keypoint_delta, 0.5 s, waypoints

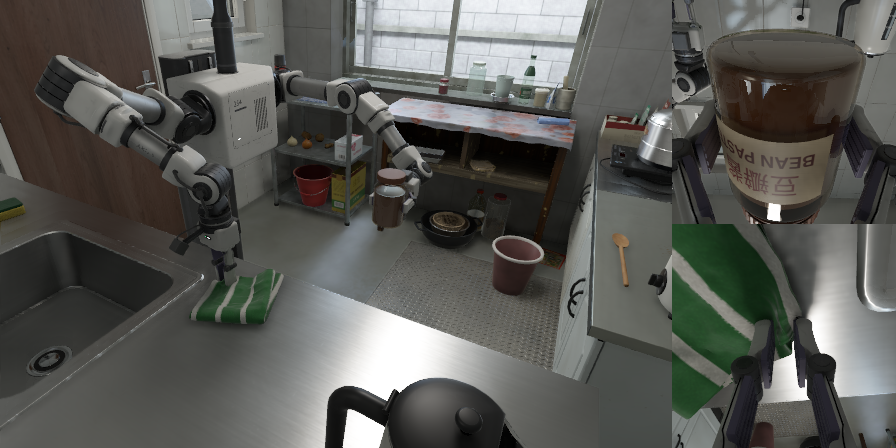R -237 564 745, 3 100 -3, -80 4 60, 14. L 137 494 957, -49 0 -87, 87 0 -49, 80. Camera 582, 0 50 87, 100 -1 0

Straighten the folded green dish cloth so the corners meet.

R505499496495501505505500496 L500499500491500505508501495
